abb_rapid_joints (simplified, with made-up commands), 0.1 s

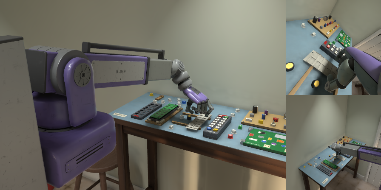R joints 0 77 164 -38 -79 98, 695 -110 34, 0 0 -100, 1 -100 0, 30, tips 15 14 108, 15 82 109, 6 36 87, -9 32 78, -18 32 70. Torso joints 681. Base. Camera -411 -571 559, 78 53 -34, 55 -83 -3
MoveAbsJ [0.0,77.2,163.8,-37.8,-79.3,97.5], v10, fine, tool0;
g_MoveTo 29.8;
Set_thumb [15.3,14.2,108.2];
Set_index [15.2,81.8,108.8];
Set_middle [5.8,36.2,86.7];
Set_ring [-8.5,31.7,78.1];
Set_little [-18.2,32.4,70.1];
Set_torso [681.3];
Set_base [0.0,0.0,0.0];

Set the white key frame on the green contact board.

MoveAbsJ [-0.1,76.8,164.6,-37.9,-79.1,97.8], v40, fine, tool0;
g_MoveTo 29.9;
Set_thumb [15.2,14.0,108.2];
Set_index [15.1,81.7,108.8];
Set_ring [-8.5,31.5,77.4];
Set_little [-17.7,32.8,70.7];
Set_base [0.0,0.1,0.0];
